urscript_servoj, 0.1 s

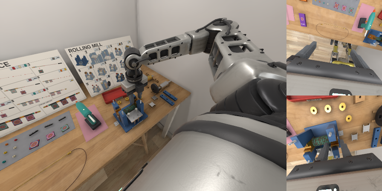R joints 101 59 -109 120 -90 79 60, 375 -234 103, 0 0 -100, 0 -100 0, 36. L joints 136 51 -102 111 -54 103 -119, 342 207 352, 0 0 -100, 0 -100 0, 110. Torso joints 390. Base. Head -40 46. Camera 102 -52 464, 53 -45 -72, -64 -77 0
servoj([1.7605, 1.0331, -1.9100, 2.0974, -1.5749, 1.3703, 1.0469]) # right
rq_move(171) # right
servoj([2.3798, 0.8944, -1.7789, 1.9383, -0.9479, 1.7909, -2.0794]) # left
rq_move(0) # left
set_torso([0.390])
set_base([0.000, 0.000, 0.0000])
set_head([-0.6990, 0.8039])

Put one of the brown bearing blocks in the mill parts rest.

servoj([1.7226, 1.0275, -1.9233, 2.0911, -1.6139, 1.3382, 1.0491]) # right
rq_move(175) # right
servoj([2.3782, 0.8958, -1.7801, 1.9409, -0.9495, 1.7890, -2.0788]) # left
set_base([0.000, 0.000, 0.0002])
